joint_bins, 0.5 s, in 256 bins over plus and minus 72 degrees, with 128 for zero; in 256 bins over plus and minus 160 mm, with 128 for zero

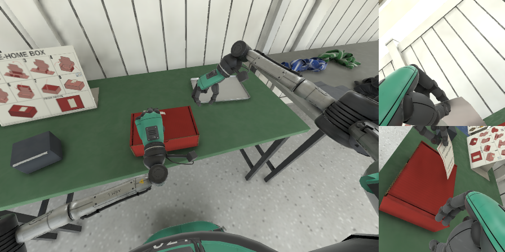R joints 67 42 -59 73 99 -75 -60, 556 -178 154, 0 0 -100, 14 99 0, 31, tips 15 24 124, 23 70 125, 7 70 125, -10 40 66, -21 39 60. L joints 36 30 -79 110 -67 -80 94, 495 25 185, 91 5 -41, -41 -2 -91, 0, tips 16 -42 124, 18 -52 125, 6 -45 63, -10 -43 56, -22 -42 51. Torso joints 289. Base. Head -11 46. Camera 113 -16 559, 62 -14 -77, -20 -98 2

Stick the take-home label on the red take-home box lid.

128 128 128 128 128 128 128 84 128 128 128 128 128 128 128 128 128 128 128 128 128 128 128 130 118 128 120 128 131 126 1 128 128 128 128 128 128 128 128 128 128 128 128 128 128 128 128 128 128 128 128 128
